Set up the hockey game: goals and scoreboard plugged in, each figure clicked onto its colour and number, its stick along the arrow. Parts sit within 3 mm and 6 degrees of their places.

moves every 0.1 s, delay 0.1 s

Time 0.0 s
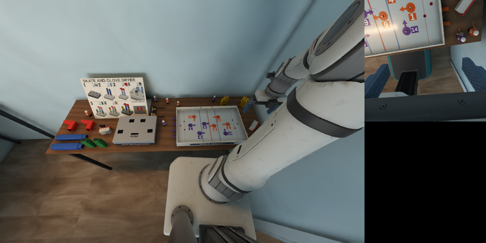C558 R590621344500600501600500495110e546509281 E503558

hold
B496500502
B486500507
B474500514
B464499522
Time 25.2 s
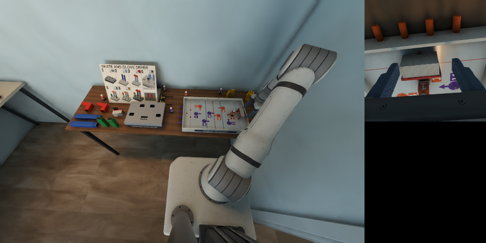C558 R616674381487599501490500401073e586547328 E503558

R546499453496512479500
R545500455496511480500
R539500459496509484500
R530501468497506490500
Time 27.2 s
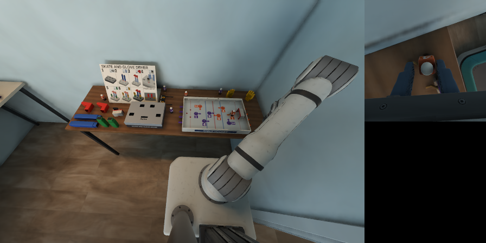C558 R646689356520598494470500405033e598554324 E503558

hold
hold
R500500500
hold
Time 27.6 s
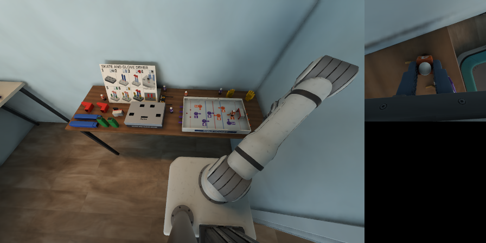C558 R646689356520598494470500405023e598554324 E503558

hold
R500492500
R500481500
R500467500
R499457500500499500500
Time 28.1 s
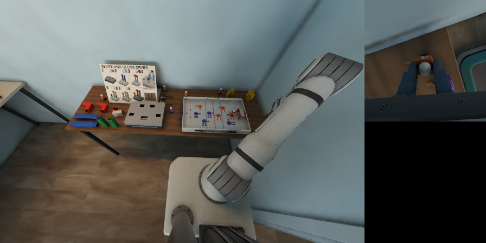C558 R646682356520598494470500405023e595549321 E503558

R498455503500497500500
R497459505500494500500
R495473509500492500500
R491486514500490500500
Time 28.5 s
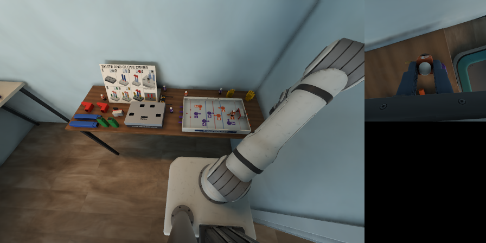C558 R644665358520598496477500403023e589539317 E503558

R486496523500485500500
R481499530500479500500
R475500536500473500500
R470500538500468500500
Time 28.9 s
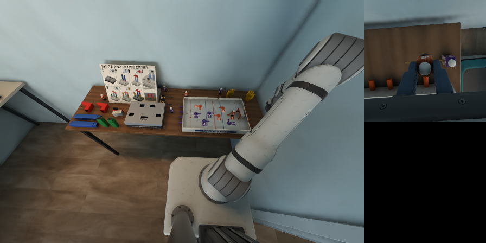C558 R637664369521598501506500400023e584538320 E503558

R466500539500466500500
R463500538500465500500
R461500536500465500500
R459500533500465500500
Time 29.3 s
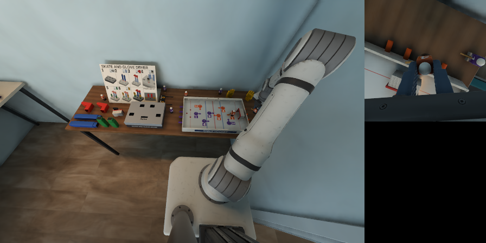C558 R619664387518598512559499419023e576538326 E503558

R457500530501465500500
R455499527501465501500
R454499524500465501500
R453500523500466500500
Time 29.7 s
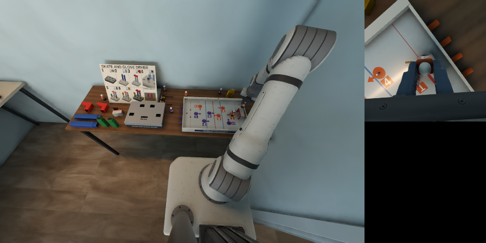C558 R600664398510598519591499458023e569538330 E503558

R452500520500469500500
R453500516500473500500
R462500511501481500500
R472504508501489501500
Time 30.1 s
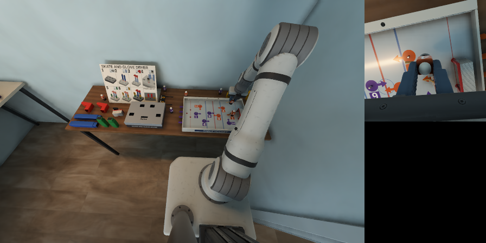C558 R584664404504597522599499489023e561537333 E503558

R482514505500494501500
R489525502
R495526501500499500500
R498519500
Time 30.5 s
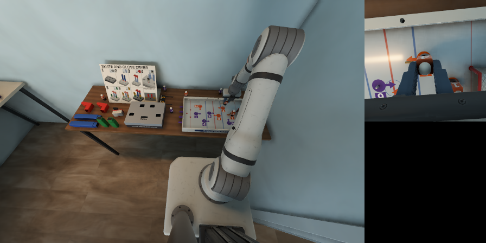C558 R578673405502598522600499495023e560542338 E503558

R500509500
hold
hold
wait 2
R500500499
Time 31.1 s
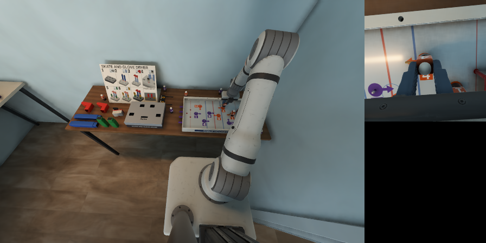C558 R578675405502597522600499495023e561543339 E503558

R499501498
R499502496
R499503497
R499505498
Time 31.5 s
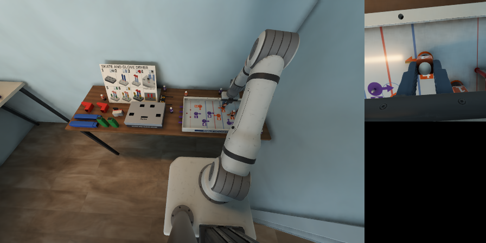C558 R578676404502597522600499495023e561543339 E503558

R500506499500499500500
R500505500
R500505500
R500506500
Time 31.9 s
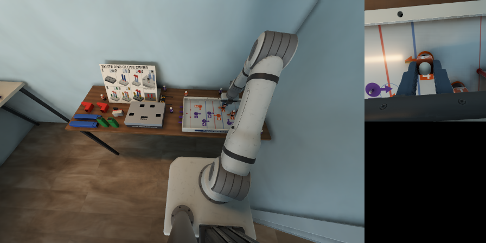C558 R578678404502597522600499495023e561545340 E503558

R500506500
R500505500
R500505500
R500506500
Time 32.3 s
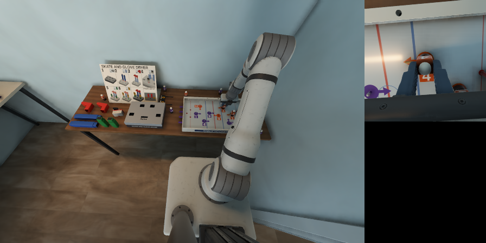C558 R578680404502598522600499495023e561546341 E503558

R500508500
R500510500
R500500501500500500500
R500500500
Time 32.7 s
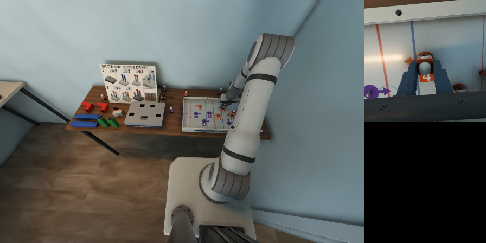C558 R578680404502598522600499495023e561546341 E503558

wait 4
R500500500501500500500
R500499500
hold
hold
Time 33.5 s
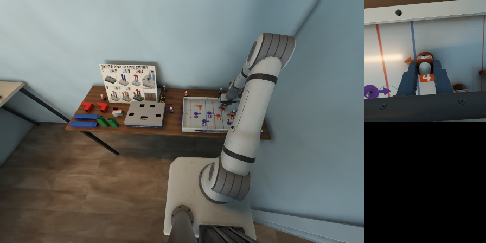C558 R578680404502598522600499495023e561546341 E503558

hold
hold
R500498500
hold
hold
R500498499501500500513
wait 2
R500499500
hold
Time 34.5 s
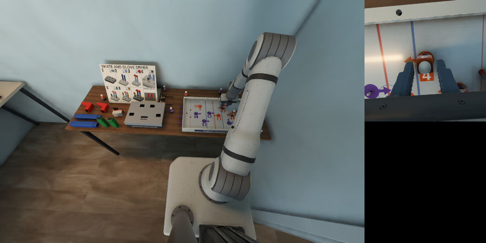C558 R578680404502597522600499495036e561546341 E503558

hold
R500496499
R500489497
R500483496500500500508
